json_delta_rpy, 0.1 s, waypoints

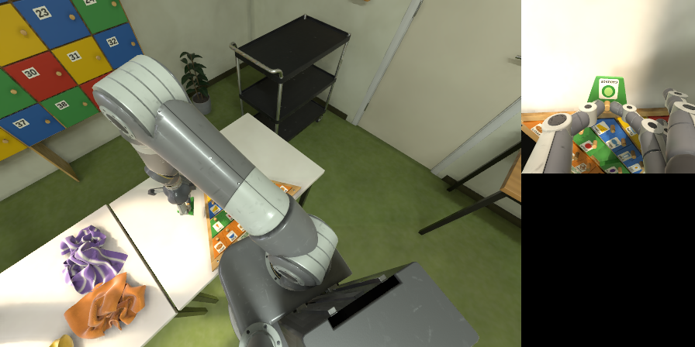R 481 229 93, 1 0 -100, 95 -33 1, 6, tips 0 -18 175, 30 100 175, 0 12 177, -30 99 174. Base. Camera 1 126 946, 47 -24 -85, -45 -89 0

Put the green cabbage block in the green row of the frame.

{"arm": {"position": {"x": -10.8, "y": -38.8, "z": 0.0}, "rotation": {"roll": -0.1, "pitch": 0.7, "yaw": 23.5}, "grip": 0.00, "thumb": {"thumb_x": 0.0, "thumb_y": 19.0, "thumb_z": -8.9}, "index": {"index_x": 0.0, "index_y": -1.0, "index_z": 0.6}, "middle": {"middle_x": 0.0, "middle_y": -29.7, "middle_z": -16.4}, "ring": {"ring_x": 0.0, "ring_y": -4.1, "ring_z": 1.8}}, "base": {"forward": -0.2, "left": 0.0, "turn_left": 0.0}}
